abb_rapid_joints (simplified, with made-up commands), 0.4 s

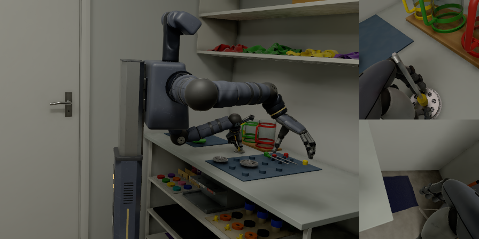R joints 69 101 -67 133 -120 73 -112, 400 -441 240, -1 0 -100, 87 -50 0, 96, tips 15 -12 123, 21 106 124, 4 106 125, -13 107 122, -28 104 102. L joints 16 13 -1 96 -24 -91 91, 559 391 31, 36 0 -93, -1 -100 0, 30, tips 15 -25 124, 24 -69 125, 6 -69 125, -10 -41 65, -22 -39 59. Torso joints 719. Base. Camera -263 -1557 565, 23 96 -19, 97 -22 5
T_ROB_R: MoveAbsJ [68.7,101.0,-67.5,133.2,-120.0,72.9,-111.6], v10, fine, tool0;
T_ROB_R: g_MoveTo 96.0;
T_ROB_R: Set_thumb [15.0,-12.0,123.1];
T_ROB_R: Set_index [21.1,105.6,124.2];
T_ROB_R: Set_middle [4.0,106.3,125.3];
T_ROB_R: Set_ring [-12.5,106.7,121.6];
T_ROB_R: Set_little [-28.1,104.4,102.2];
T_ROB_L: MoveAbsJ [15.8,12.8,-1.2,95.6,-24.0,-91.2,91.5], v10, fine, tool0;
T_ROB_L: g_MoveTo 29.7;
T_ROB_L: Set_thumb [14.8,-24.6,124.5];
T_ROB_L: Set_index [24.1,-69.2,125.0];
T_ROB_L: Set_middle [5.9,-69.5,125.3];
T_ROB_L: Set_ring [-9.8,-40.9,64.8];
T_ROB_L: Set_little [-21.5,-39.2,58.7];
Set_torso [719.2];
Set_base [0.0,0.0,0.0];

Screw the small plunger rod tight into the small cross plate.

T_ROB_R: MoveAbsJ [68.7,101.0,-67.5,133.1,-119.9,72.8,-111.7], v10, fine, tool0;
T_ROB_L: MoveAbsJ [16.6,12.6,-1.4,94.8,-24.2,-92.1,91.4], v10, fine, tool0;
T_ROB_L: g_MoveTo 25.1;
T_ROB_L: Set_thumb [14.8,-29.6,124.5];
T_ROB_L: Set_index [24.1,-66.5,125.0];
T_ROB_L: Set_middle [5.9,-65.4,125.3];
T_ROB_L: Set_ring [-9.8,-39.9,65.8];
T_ROB_L: Set_little [-21.4,-39.3,58.6];
